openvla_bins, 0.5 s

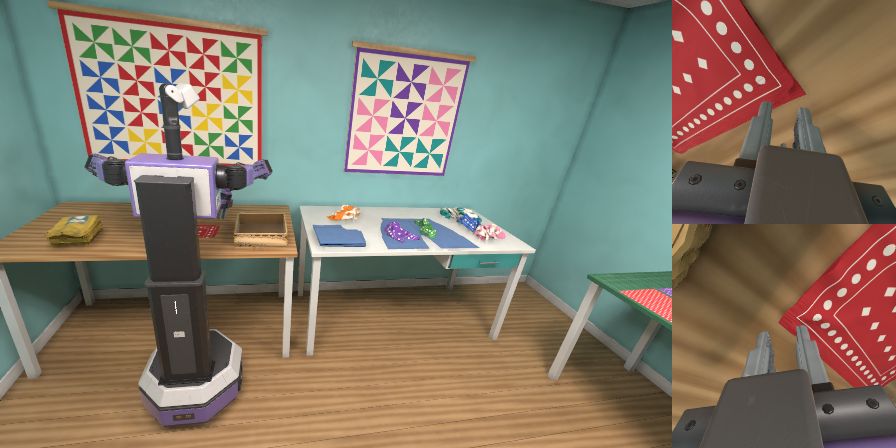R -716 -43 2016, -29 93 22, -40 9 -91, 26. L -1064 -59 1973, 16 93 32, -74 -10 67, 26. Base. Camera 881, 9 -91 -39

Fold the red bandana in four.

128 127 127 128 140 129 70 139 130 117 129 149 143 70 128 128 128
